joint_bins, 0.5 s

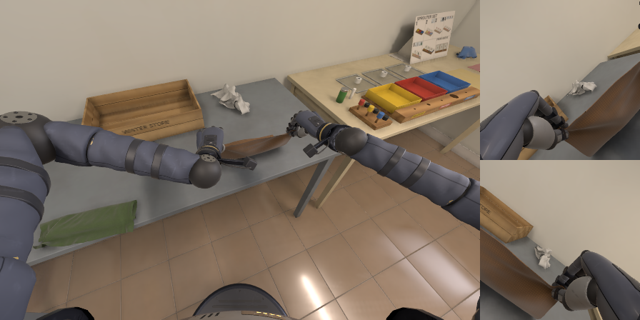R joints 53 56 -65 106 28 -27 45, 629 -178 182, 47 24 -85, 76 38 53, 0, tips 15 41 124, 19 52 126, 3 49 125, -12 47 122, -28 49 110. L joints 87 29 -111 120 9 -88 108, 558 68 181, 50 2 -86, -86 -3 -50, 0, tips 14 -39 125, 20 -52 126, 4 -49 126, -13 -47 122, -28 -49 109. Torso joints 717. Base. Head 0 50. Camera 128 0 624, 64 0 -77, 0 -100 0

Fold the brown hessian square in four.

141 116 153 181 105 30 168 0 128 128 128 128 128 128 128 128 128 128 128 128 128 128 128 172 177 142 123 171 222 66 1 128 128 128 128 128 128 128 128 128 128 128 128 128 128 128 128 128 128 128 128 128
